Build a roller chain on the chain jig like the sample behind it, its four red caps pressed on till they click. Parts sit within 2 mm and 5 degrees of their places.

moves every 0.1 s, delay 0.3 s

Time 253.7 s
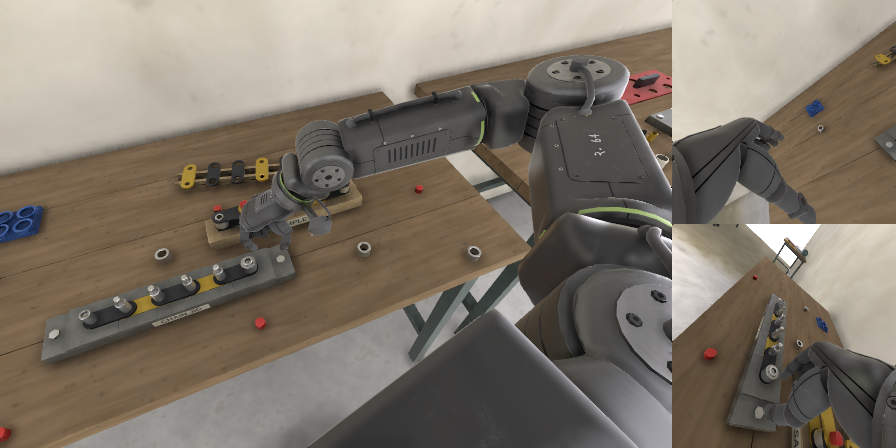C551 R478610329499600500400499495023t513515604i513564605m505536562r492534555l482533548e571552337 L362555266500600500554500416081t513510603i518411604m503410605r489410602l476412586e387538177 E467551

R561514514
R553519512
R542522510
R531520508
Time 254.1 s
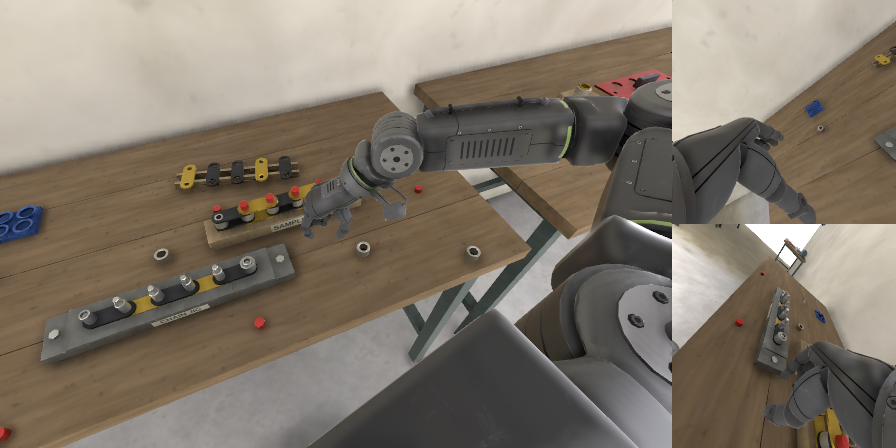C551 R504612336499600500400499495023t513515604i513564605m505537562r492534555l482533550e597552321 L362555266500600500554500416081t513510603i518411604m503410605r489410602l476412586e386538178 E467551

R519516504
R510511502500500499500
hold
hold
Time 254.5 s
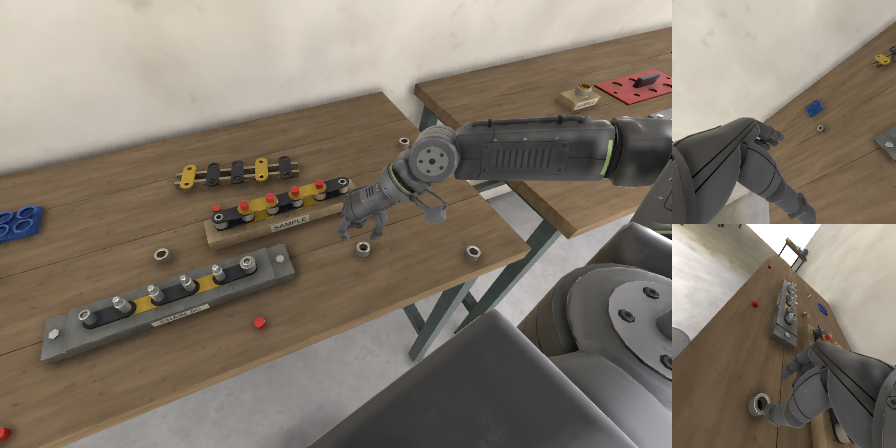C551 R516619339499600500400499495023t513515604i513564605m505537562r492534555l482533550e604553314 L362555266500600500554500416081t513510603i518411604m503410605r489410602l476412586e386538178 E467551

R500500499
hold
hold
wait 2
R500500499
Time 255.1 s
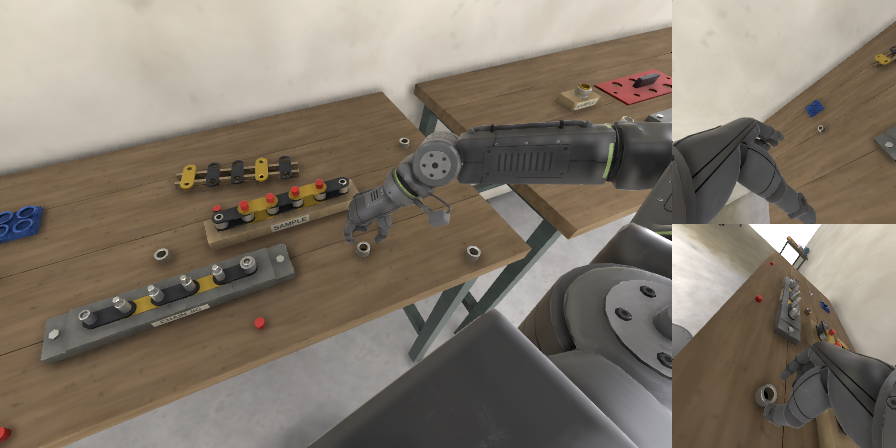C551 R516620339500600500400500495023t513515604i513564605m505537562r492534555l482533550e604553314 L362555266500600500554500416081t513510603i518411604m503410605r489410602l476412586e387538178 E467551

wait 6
R500507499
R500515499
R500518498
R501516499
R501510499
hold
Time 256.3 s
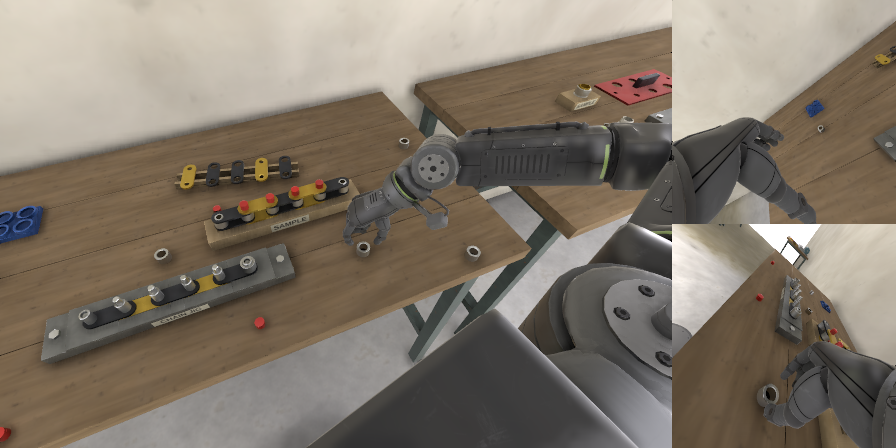C551 R516623339500600500400500495023t513515604i513564605m505537562r492534555l482533550e603554315 L362555266500600500554500416081t513510603i518411604m503410605r489410602l476412586e387538178 E467551

hold
hold
Rt500503500i500497500
Rt500505500i500495500
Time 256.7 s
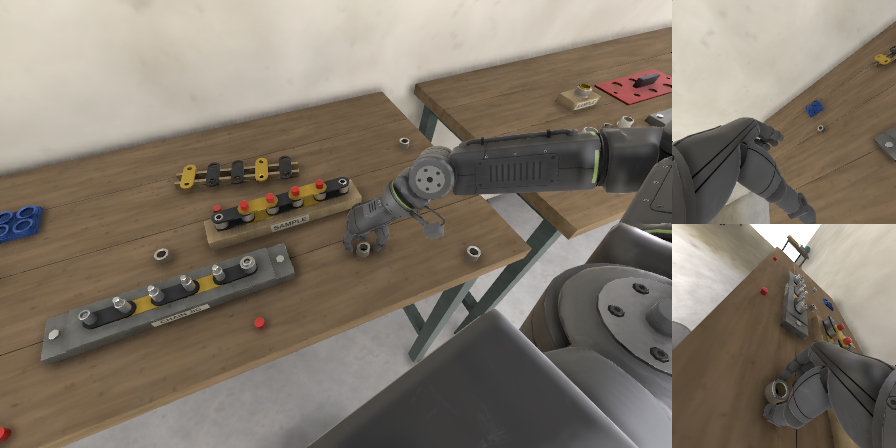C551 R516627339500600500400500495023t513515604i513564605m505537562r492534555l482533550e602554315 L362555266500600500554500416081t513510603i518411604m503410605r489410602l476412586e387538178 E467551

Ri500495500
Rt500504500i500494500
Rt500504500i500494500
Ri500494500
Rt500504500
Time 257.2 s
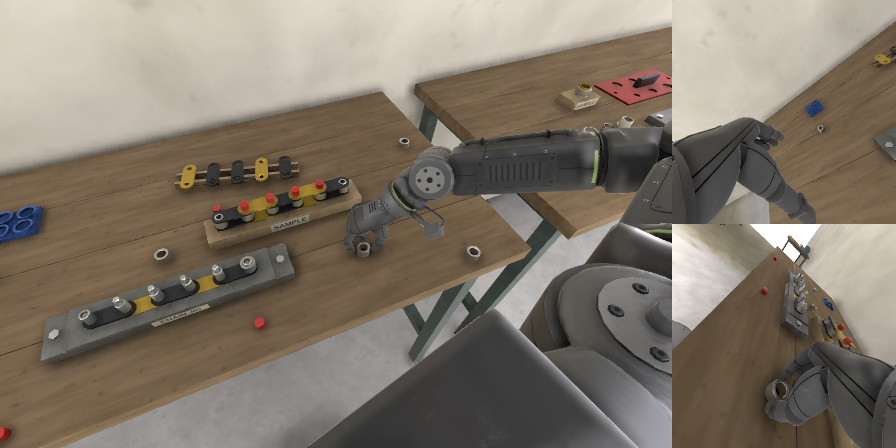C551 R516627339500600500400500495017t513519604i513559606m505537562r492534555l482533550e602554315 L362555266500600500554500416081t513510603i518411604m503410605r489410602l476412586e387538178 E467551

Rt500503499i501495498
Rt500507498i501492497m500500498r500500498l500500498
Rm500500497l501500498
R500498499t500509498r500500497l501500498
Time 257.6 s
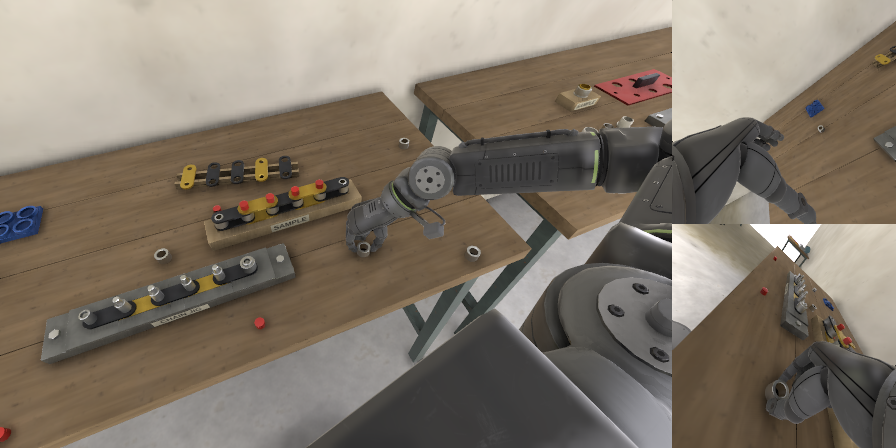C551 R516627339500600500400500495013t513521605i513555606m505537562r492534555l482533550e602554315 L362555266500600500554500416081t513510603i518411604m503410605r489410602l476412586e387538178 E467551

R498492499i501493499m500500497l501500498
R494483498r500500498l500500498
R484471495m500500497r500500498l500500498
R473462492
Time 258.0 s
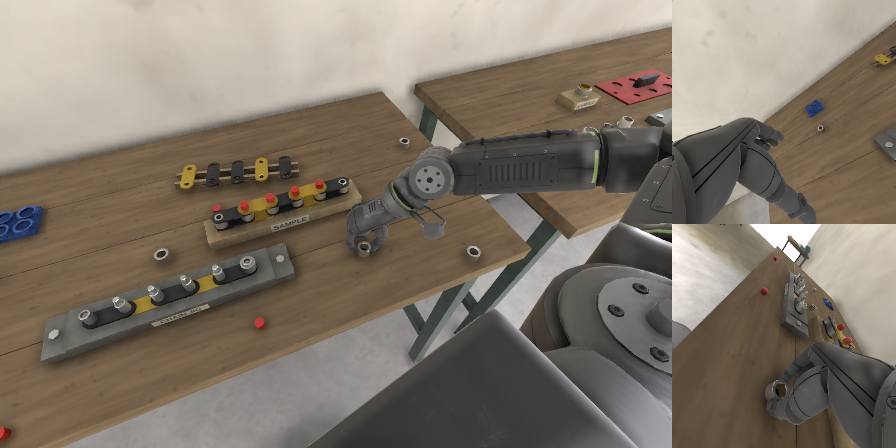C551 R516626338500600500400500495012t513521604i513555605m505537559r492534552l483533548e602554315 L362555266500600500554500416081t513510603i518411604m503410605r489410602l476412586e387538178 E467551

R466460489t501507499i501492498m500500498r500500498l500501498
R463463488e479492522
R459470487
R456476486m500501499r499501499l500501499
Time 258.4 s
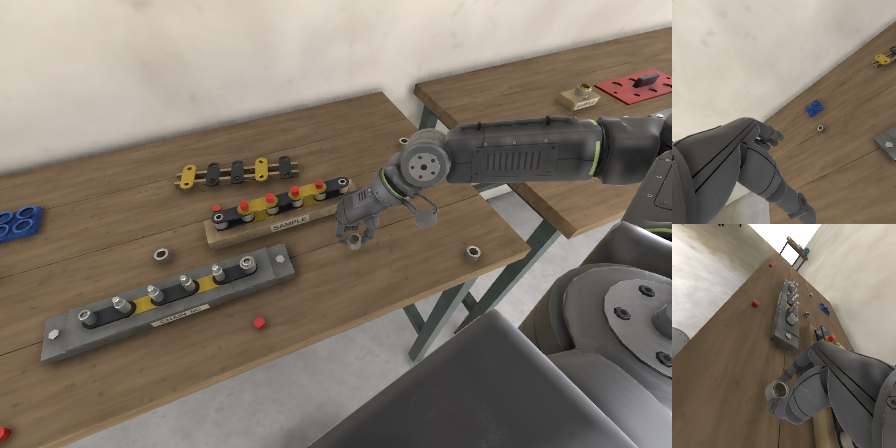C551 R510617337500600500400500495012t513522604i513555606m505537556r492534551l482533546e601554317 L362555266500600500554500416081t513510603i518411604m503410605r489410602l476412586e386538178 E467551

R451484485
R446489484500500500500
R437495482e438495534
R430499479r500501499e427494532
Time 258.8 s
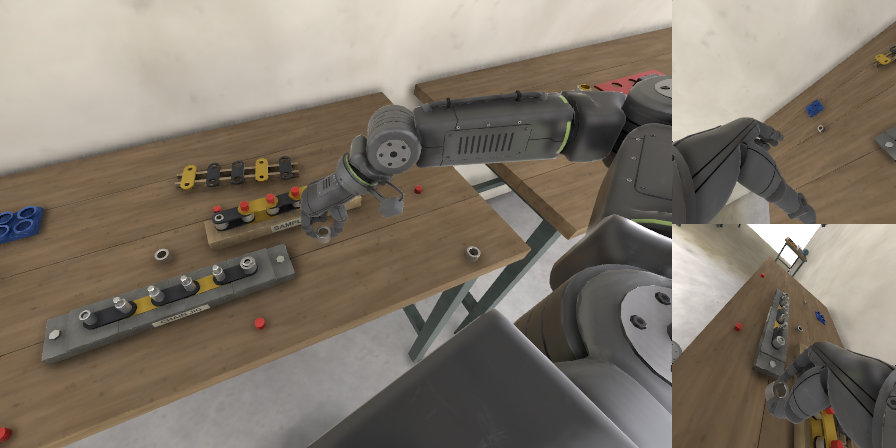C551 R495607333500600500400500495012t513521604i513555606m505537555r492534549l482534544e593551325 L362556266500600500554500416081t513510603i518411604m503410605r489410602l476412586e387538178 E467551

R427503478
R430505478
R443507482
R459508486
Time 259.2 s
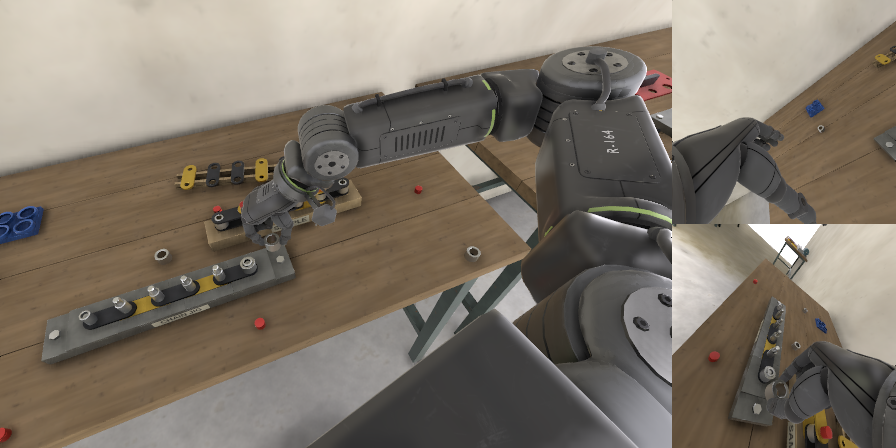C551 R470605326501600500400501495012t513521604i513555606m505538554r491535548l482534544e566549338 L362555266500600500554500416081t513510603i518411604m503410605r489410602l476412586e387538177 E467551

R476508492
R489508496
hold
hold
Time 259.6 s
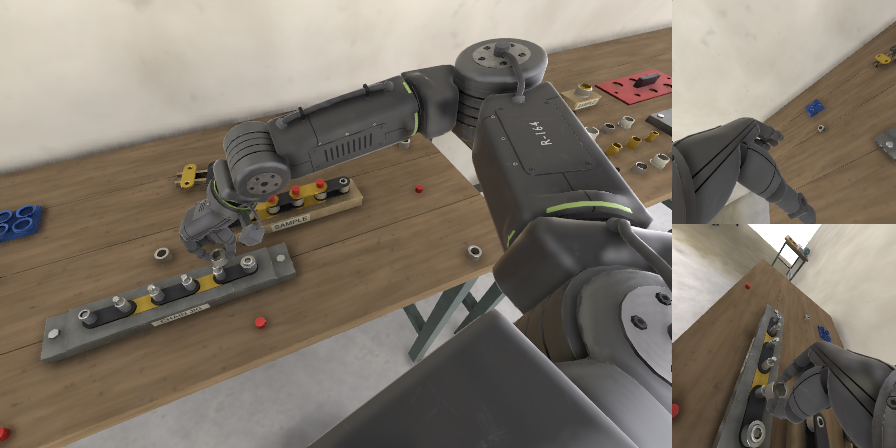C551 R454608321501600500400501495012t513521604i513555606m505538554r491535548l482534544e548550341 L362555266500600500554500416081t513510603i518411604m503410605r489410602l476412586e387538178 E467551

hold
hold
hold
hold
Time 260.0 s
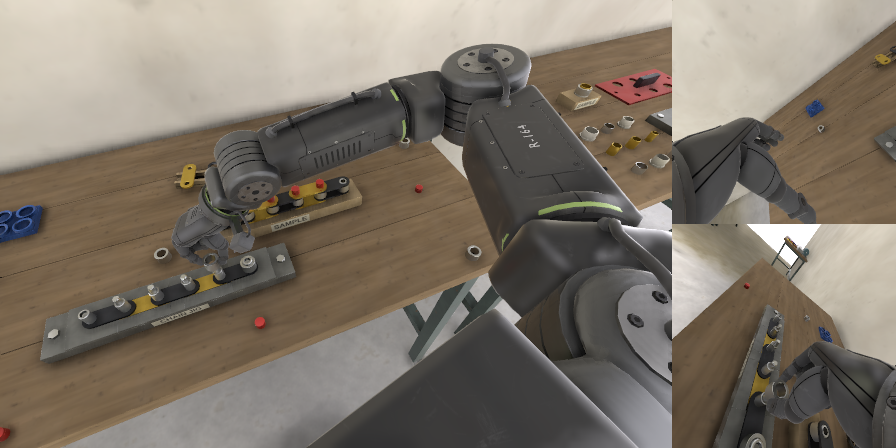C551 R453609320500600500400500495012t513521604i513555606m505538554r491535548l482534544e547551341 L362555266500600500554500416081t513510603i518411604m503410605r489410602l476412586e387538178 E467551

R502500500
hold
hold
R502499500
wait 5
R501500500
R501502500501500501500
R501505500
R501508500
R501510500
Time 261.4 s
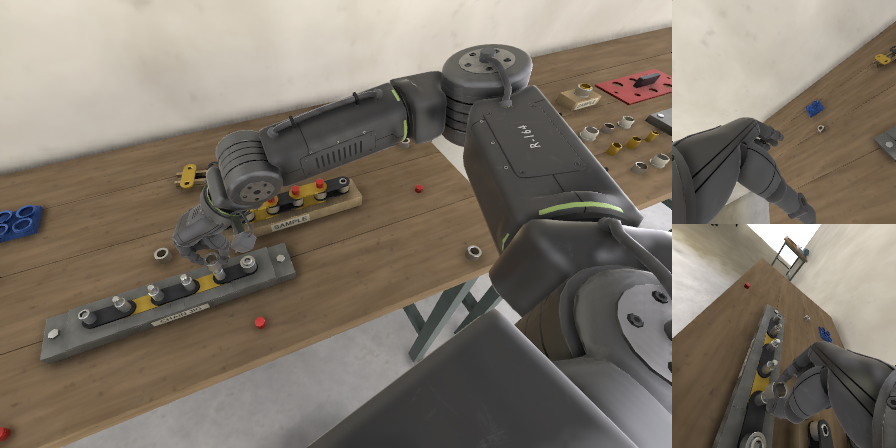C551 R453609321500600500400500495012t513521604i513555606m505538554r491535548l482534544e547551341 L362555266500600500554500416081t513510603i518411604m503410605r489410602l476412586e387538177 E467551

R501511500
R501513500
R501515499
R501516499e498505500
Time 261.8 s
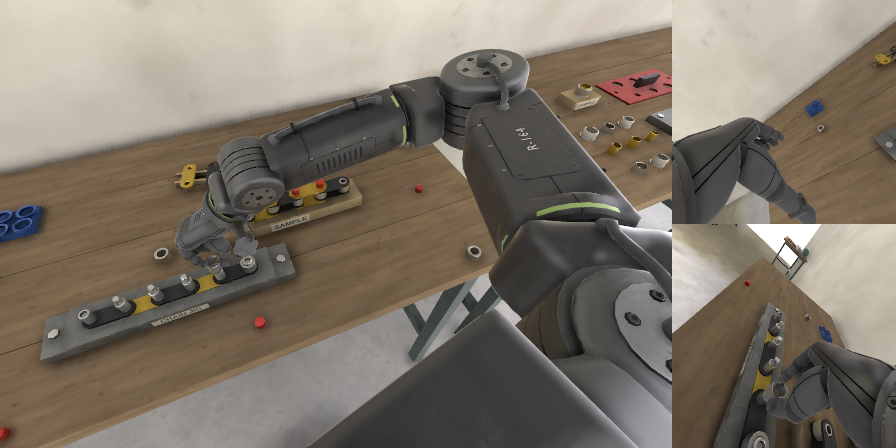C551 R453612321500600501400500495012t513521604i513555606m505538554r491535548l482534544e547553341 L362555266500600500554500416081t513510603i518411604m503410605r489410602l476412586e387538178 E467551

R502515499
R502510500
hold
hold
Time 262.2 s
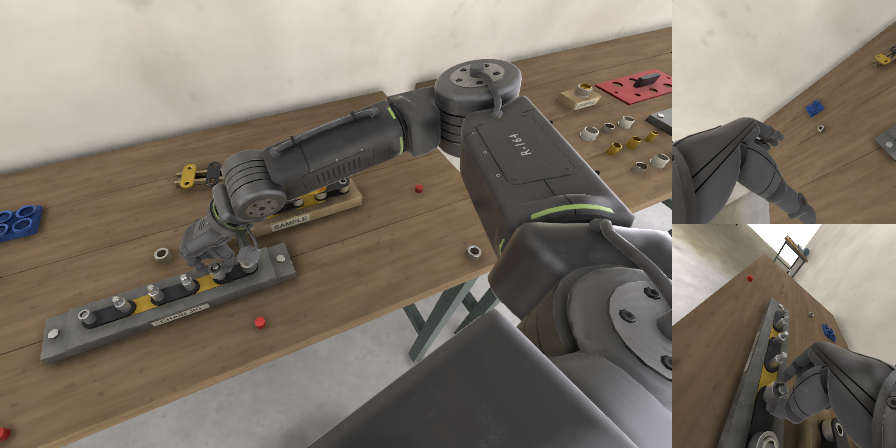C551 R453618321500600501400500495012t513521604i513555606m505538554r491535548l482534544e546556341 L362555266500600500554500416081t513510603i518411604m503410605r489410602l476412586e387538177 E467551

hold
R501501500t500504499i500496499
Rt500501500i500499500
Rt500499500i500501500
R501499499t500498500i500502500
Rt500498500i500502500
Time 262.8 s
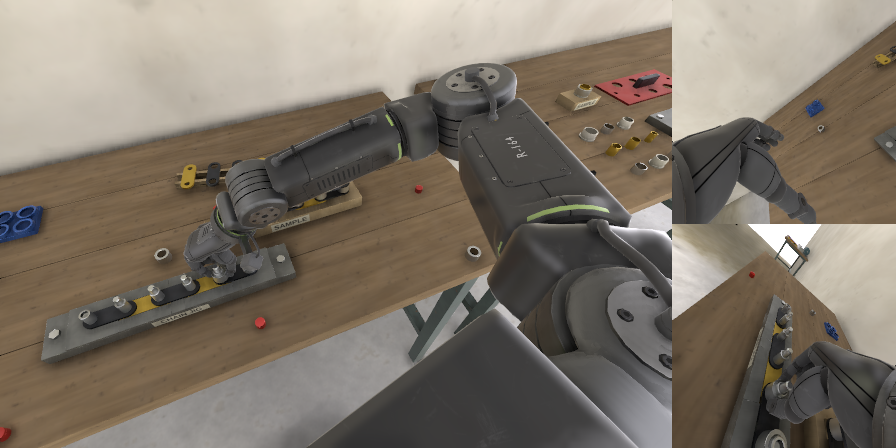C551 R453620321499600501400499495013t513521604i513555606m505538554r491535548l482534544e546557341 L362555266500600500554500416081t513510603i518411604m503410605r489410602l476412586e387538177 E467551

R501496499t500497500i500503500
R501489500t500494500i500508500m500500502r500499502l500499502
R503481500t500496500m500501503r500499504l500499503
R509473503m500499506r500499503
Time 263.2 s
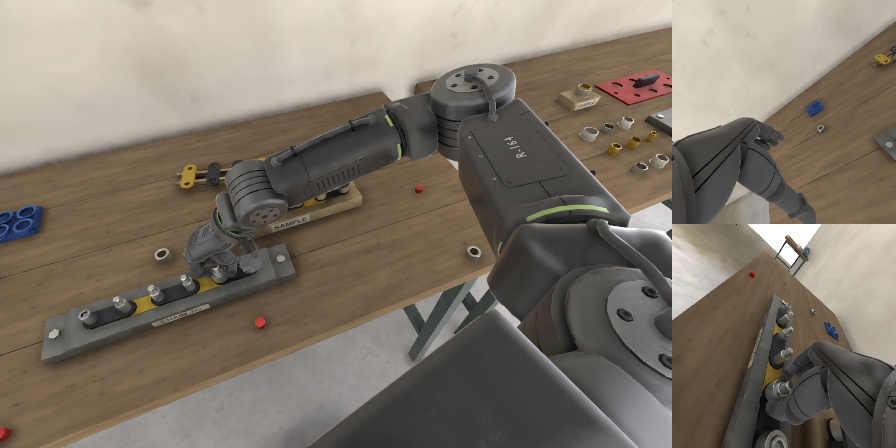C551 R453620321500600501400500495017t513518605i513558606m505538554r491535548l482534544e546557341 L362555266500600500554500416081t513510603i518411604m503410605r489410602l476412586e387538177 E467551

R517469506m500499506
R531474510499499500500m500499504r500500502l500500501
R545483514499498500500i500499500l500500501
R561491518500497500500m500500501l500500501
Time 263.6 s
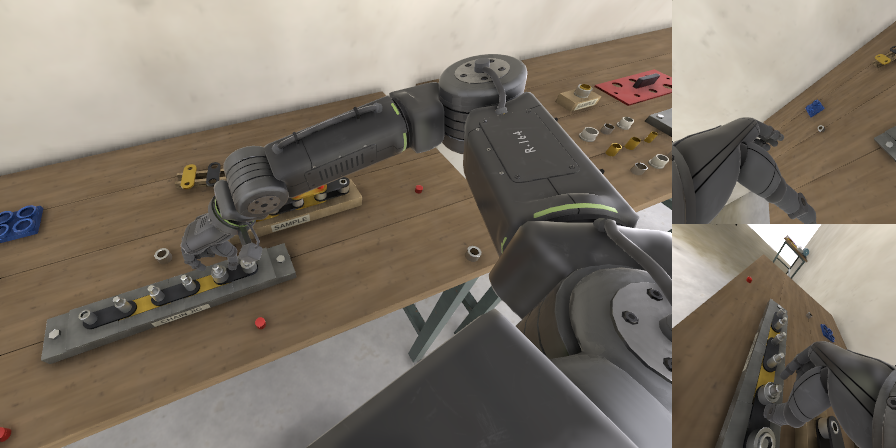C551 R455612322499600501400499495024t513515605i513565606m505537560r492534551l482533547e550553341 L362555266500600500554500416081t513510603i518411604m503410605r489410602l476412586e387538177 E467551

R572495521500497500500r500500502l500500501e573496480
R578498522500496499500l501500501
R581499521499496499500r500500502l501500501
R582500518499496499500l500500501
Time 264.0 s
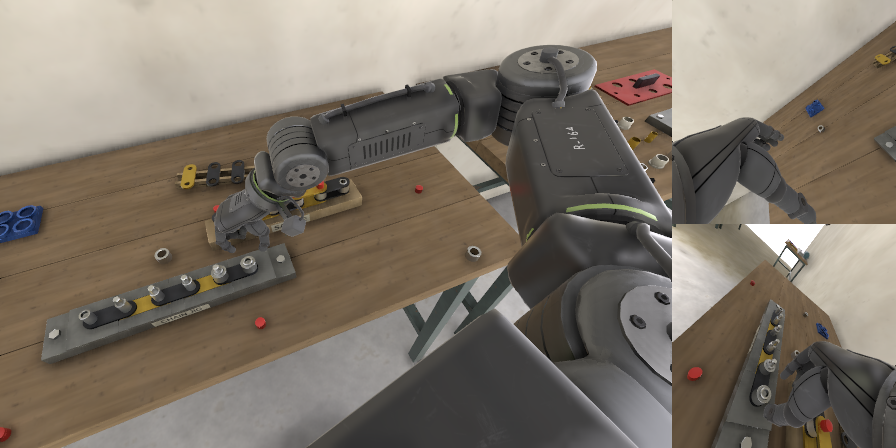C551 R470608326499600501400499493024t513514605i513564606m505537562r492534553l481533548e563551339 L362555266500600500554500416081t513510603i518411604m503410605r489410602l476412586e387538177 E467551

R582500515499496499500l500500501
R583501512500496499500
R583501509500496499500
R584500506500496499500e545505440
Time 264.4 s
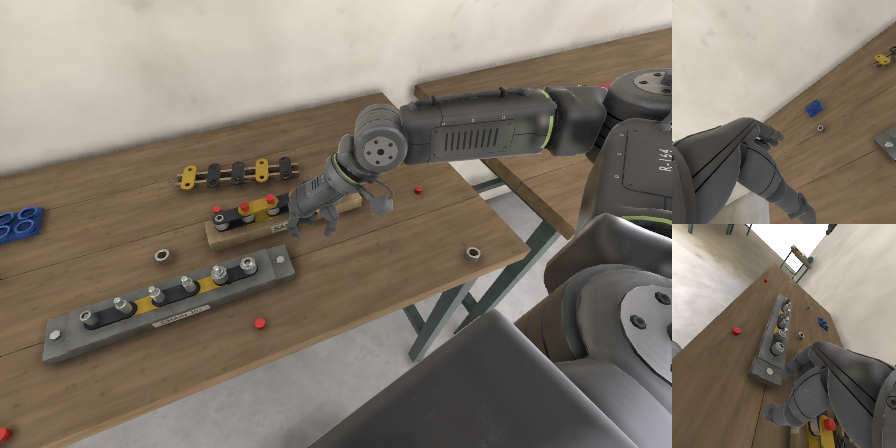C551 R500608334499600500401499488024t513514605i513564606m505537562r492534555l482533549e595552323 L362556266500600500554500416081t513510603i518411604m503410605r489410602l476412586e387539177 E467551

R584500503500496499500e538506439
R584501502499496499500e532509440
R583502500499496499500
R577506499499496499500
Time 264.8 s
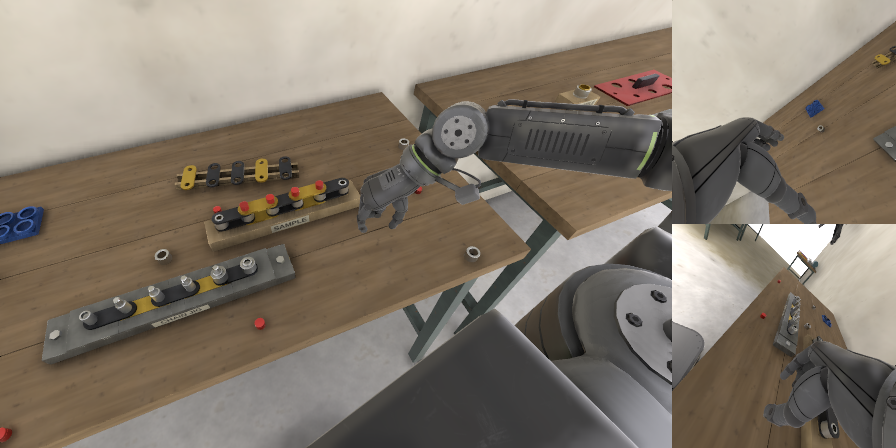C551 R528607337499600501401499483024t513514605i513564606m505537562r492534555l482533549e612552302 L362555266500600500554500416081t513510603i518411604m503410605r489410602l476412586e386538178 E467551

R568510498500496499500
R554515498
R542520498
R531524498
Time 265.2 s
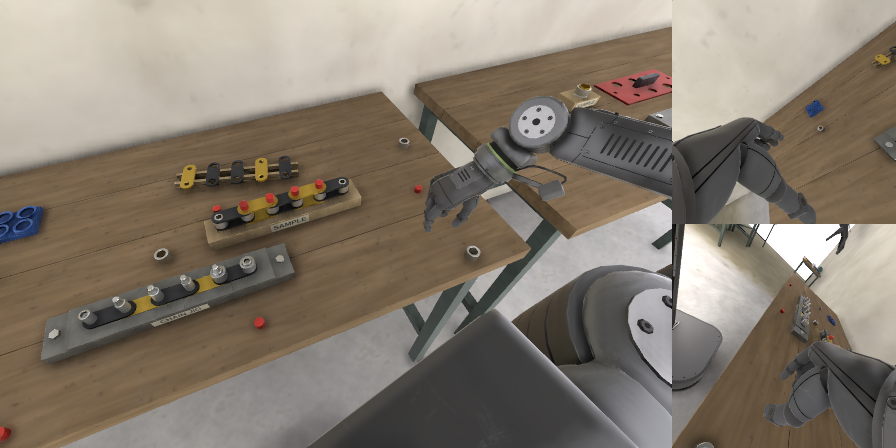C551 R555609337499600500402499479024t513514605i513564606m505537562r492534555l482533549e619554285 L361555267500600500554500416081t513510603i518411604m503410605r489410602l476412586e386538178 E467551

R523525498500499499500
R514521498
R507514499
R503507499
